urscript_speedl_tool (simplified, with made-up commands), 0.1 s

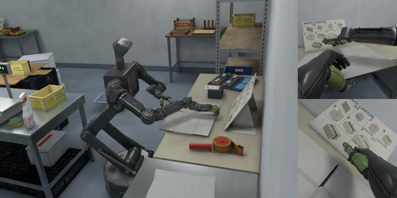R 360 1027 1805, 47 88 -6, 88 -47 -11, 0, tips 64 96 80, 23 81 105, 5 83 111, -13 79 106, -31 68 91. L 48 992 1908, 9 73 -67, -86 40 31, 39, tips 15 -20 124, 21 -74 125, 4 -74 125, -12 -75 122, -28 -77 109. Base. Camera 1845, -4 42 90, 100 9 0

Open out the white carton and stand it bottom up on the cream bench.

right: speedl(in_tool([0.025, -0.202, -0.105, 0.28, 0.36, -0.84]), a=5)
right: rq_move(255)
right: set_thumb([0.000, 0.000, 0.000])
right: set_index([0.000, 0.000, 0.000])
right: set_middle([0.000, 0.000, 0.000])
right: set_ring([0.000, 0.000, 0.000])
right: set_little([0.000, 0.000, 0.000])
left: speedl(in_tool([0.009, -0.003, 0.016, 0.00, 0.00, 0.00]), a=5)
left: rq_move(150)
left: set_thumb([0.000, 0.000, 0.000])
left: set_index([0.000, 0.000, 0.000])
left: set_middle([0.000, 0.000, 0.000])
left: set_ring([0.000, 0.000, 0.000])
left: set_little([0.000, 0.000, 0.000])
set_base([0.000, 0.000, 0.00])
